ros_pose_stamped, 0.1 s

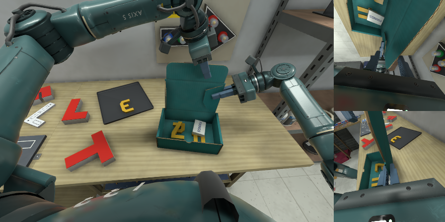R 550 -50 172, -14 88 -46, 99 16 0, 6. L 530 6 286, 31 -35 -88, 94 26 23, 50. Base. Head 15 46. Camera 106 20 509, 67 18 -72, 26 -97 0
right_pose: {position: {x: 0.5500, y: -0.0501, z: 0.1718}, orientation: {x: -0.554, y: -0.650, z: -0.337, w: 0.396}}
right_gripper: {position: 0.0063}
left_pose: {position: {x: 0.5295, y: 0.0062, z: 0.2862}, orientation: {x: 0.609, y: 0.755, z: -0.040, w: 0.240}}
left_gripper: {position: 0.0500}
base: {forward: 0.0000, left: 0.0000, turn_left: 0.000}
head: {pan: 0.262, tilt: 0.803}

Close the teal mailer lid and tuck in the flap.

right_pose: {position: {x: 0.5505, y: -0.0492, z: 0.1649}, orientation: {x: -0.559, y: -0.650, z: -0.333, w: 0.394}}
right_gripper: {position: 0.0000}
left_pose: {position: {x: 0.5332, y: -0.0119, z: 0.2860}, orientation: {x: 0.608, y: 0.755, z: -0.041, w: 0.242}}
base: {forward: 0.0000, left: -0.0001, turn_left: 0.000}
head: {pan: 0.260, tilt: 0.802}
